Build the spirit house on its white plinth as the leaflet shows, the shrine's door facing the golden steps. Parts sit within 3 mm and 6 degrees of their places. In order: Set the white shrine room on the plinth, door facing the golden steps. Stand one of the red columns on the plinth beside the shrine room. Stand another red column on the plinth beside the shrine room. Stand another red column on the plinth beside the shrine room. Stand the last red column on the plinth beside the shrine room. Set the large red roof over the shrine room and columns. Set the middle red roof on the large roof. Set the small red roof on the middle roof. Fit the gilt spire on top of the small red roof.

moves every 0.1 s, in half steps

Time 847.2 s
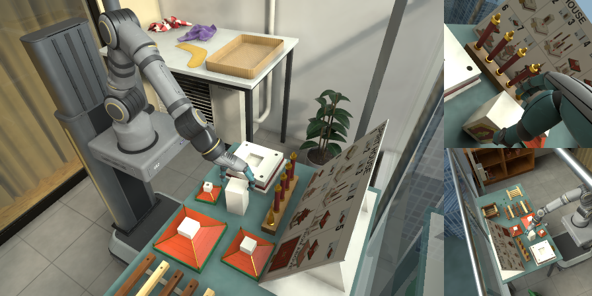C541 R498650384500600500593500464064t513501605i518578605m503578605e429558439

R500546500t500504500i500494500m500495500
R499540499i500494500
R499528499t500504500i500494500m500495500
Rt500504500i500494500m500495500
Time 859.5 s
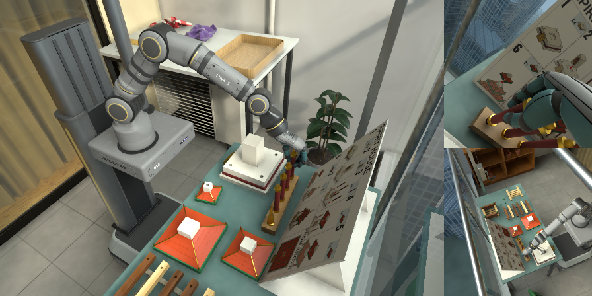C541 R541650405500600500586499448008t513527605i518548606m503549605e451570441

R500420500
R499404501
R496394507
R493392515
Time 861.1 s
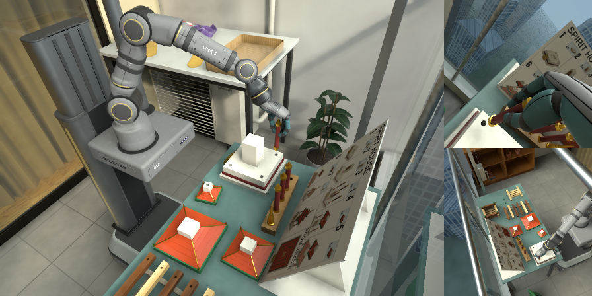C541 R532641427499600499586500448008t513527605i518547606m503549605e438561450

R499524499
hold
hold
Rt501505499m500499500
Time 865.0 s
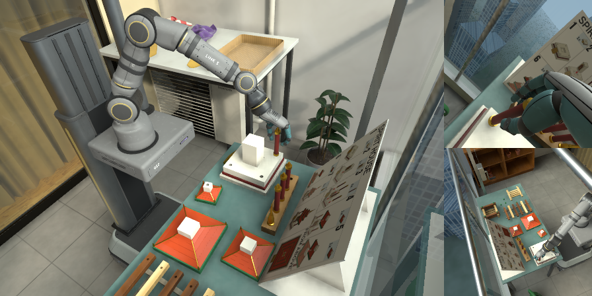C541 R532648427501600502586500449029t513518605i518560606m503560606e441562450

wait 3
R500484497
R500464497
R499438499
R499416499
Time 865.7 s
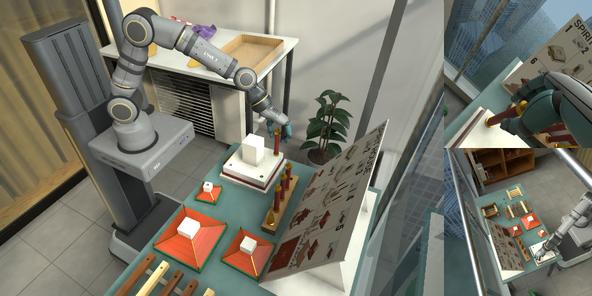C541 R532644427501600502586500448029t513518605i518560606m503560606e439561450

R500396494
R502386487
R503402475
R503428460
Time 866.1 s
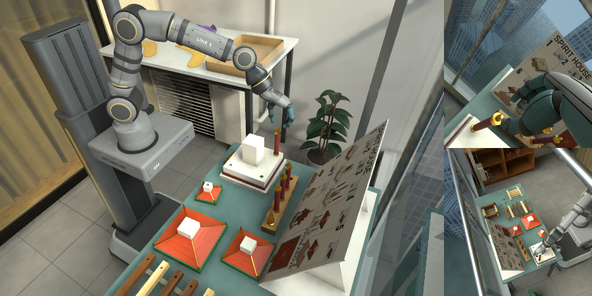C541 R532627425501600502586500448029t513518605i518560606m503560606e434559449

R505464436499500501500
R507496415
R510528398
R512552388497500500500
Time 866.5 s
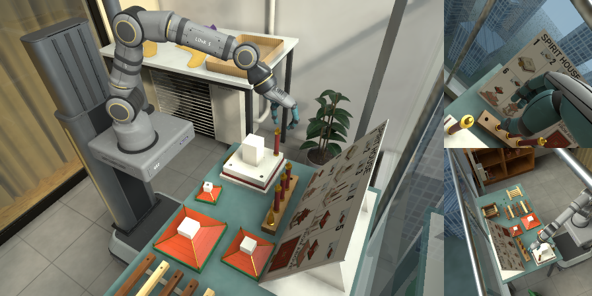C541 R533624414500600501586500448029t513518605i518560606m503560606e436560446

R510562393
R510564404
R507552427
R504540446
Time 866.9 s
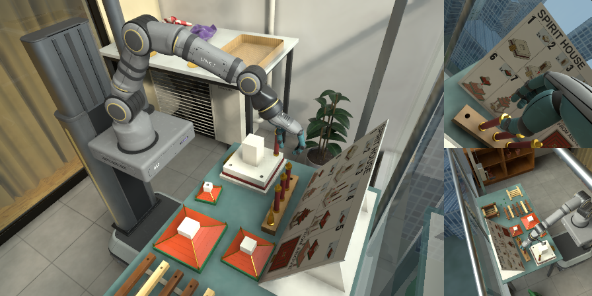C541 R535633400500600500586500448029t513518605i518560606m503560606e442564439

R502524468
hold
hold
hold
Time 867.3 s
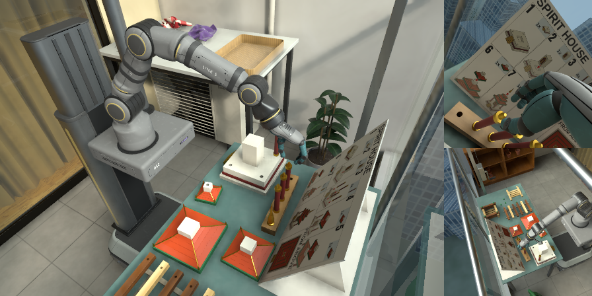C541 R535637395500600500586500448029t513518605i518560606m503560606e444565437

hold
R499512499
R497528500
R497550500
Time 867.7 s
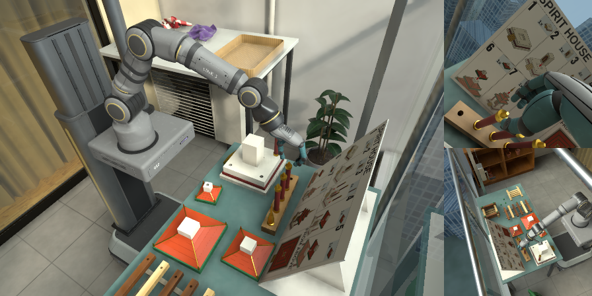C541 R535640395500600500586500448029t513518605i518560606m503560606e444566437

R500566500t500505500i500495500m501496500
R500570500t500507500i500493500m501494500
R500566500t500507500i500492500m500494500
R499552499t500506499i500492499m500494499
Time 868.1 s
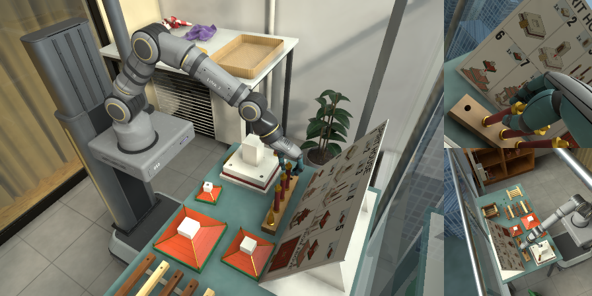C541 R535650395500600500586500448015t513525605i518553606m503554606e448568436

R499538499t500506499i500492499m500494499
R499524499t500505500i500493500m500495500
Rt500499500i500499500m500498500
Rt500503499i499498499m500500499
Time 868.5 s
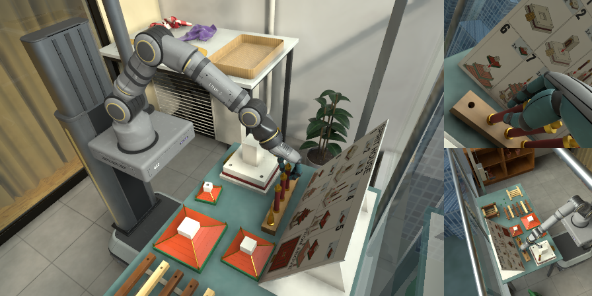C541 R535654395500600500586500448009t513527605i518547606m503550605e449569436

Rt500507498i499497498m500499499
hold
Rm500497499
Rt500504499
hold
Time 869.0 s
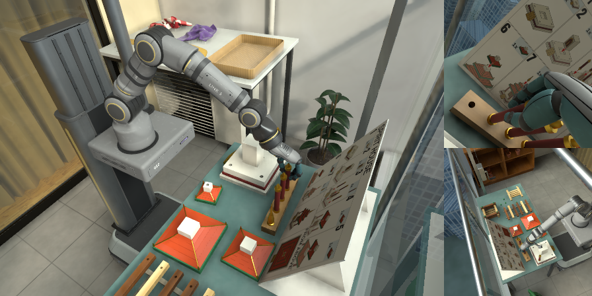C541 R535654395500600500586500448008t513528604i518547605m503550605e449570436

R500498500
R500490500m500498500
R500476500
R499456499
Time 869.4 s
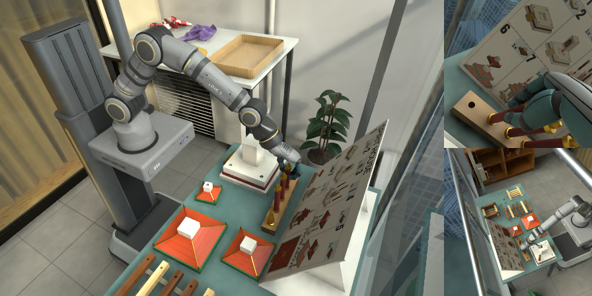C541 R535653395500600500586500448008t513528604i518547605m503550605e449569436

R499436499
R497416500
R497398503
R491390514
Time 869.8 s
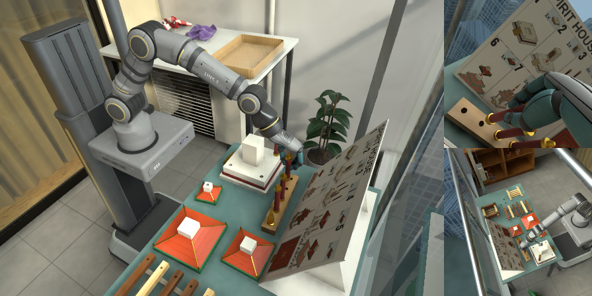C541 R535641395501600500586499448008t513528604i518547605m503550606e445566437

R484388529500500503500
R472394549
R461402566499500501500
R452416583499500501500i500498500m501497499
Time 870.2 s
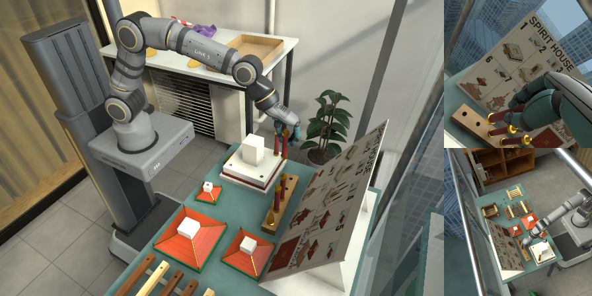C541 R532624401500600499586500448008t513528604i518547605m503550606e437561442

R443430594497500503500t500505498
R439446604t500506498i500497499m500497498
R435460611497500503500t500507498
R435478614497500503500
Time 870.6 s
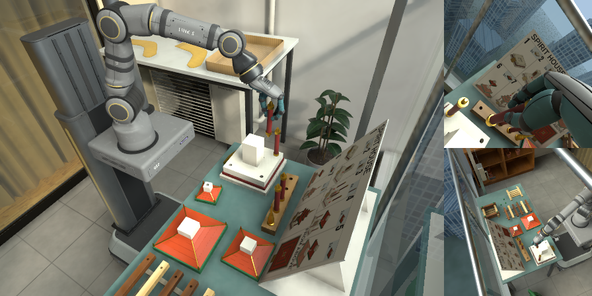C541 R522615417499600498586500448007t513528604i518547605m503550605e424556448

R435494614497500503500
R437516605m501496499
R443534594497500503500
R455560574
